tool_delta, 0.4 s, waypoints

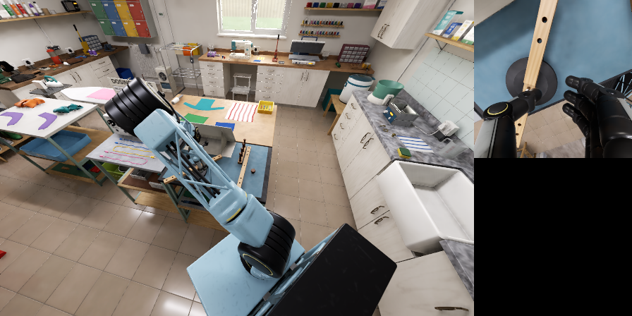R -248 818 695, 3 100 2, 74 -1 -68, 41, tips 0 -33 175, 30 31 178, 0 31 178, -30 31 178. Base. Camera 947, 0 73 68, 100 0 0

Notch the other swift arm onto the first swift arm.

R611602520502498470501t500500500i500500500m500500500r500500500
